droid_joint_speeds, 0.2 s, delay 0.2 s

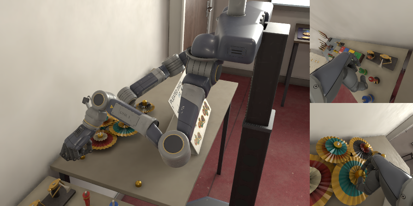R joints -18 56 -75 47 26 -99 128, 500 29 865, 0 1 -100, 47 -88 -1, 12, tips 16 28 106, 18 65 107, 6 45 63, -10 42 56, -22 41 51. L joints 85 59 -84 100 26 -86 67, 443 482 1003, -1 0 -100, -54 -84 0, 19, tips 16 -23 107, 17 -71 108, 6 -43 74, -10 -40 66, -21 -39 59. Torso joints 684. Base. Camera -148 1166 1735, 34 -79 -50, -92 -40 0

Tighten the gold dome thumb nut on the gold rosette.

[-0.13, 0.08, 0.13, -0.31, 0.07, 0.00, 0.16, 1.00, 0.000, 0.000, 0.000, 0.000, 0.000, 0.000, 0.000, 0.000, 0.000, 0.000, 0.000, 0.000, 0.000, 0.000, 0.000, 0.00, 0.00, 0.00, 0.01, 0.00, -0.01, 0.01, 0.80, 0.000, 0.000, 0.000, 0.000, 0.000, 0.000, 0.000, 0.000, 0.000, 0.000, 0.000, 0.000, 0.000, 0.000, 0.000, 0.000, 0.000, 0.000, 0.00]
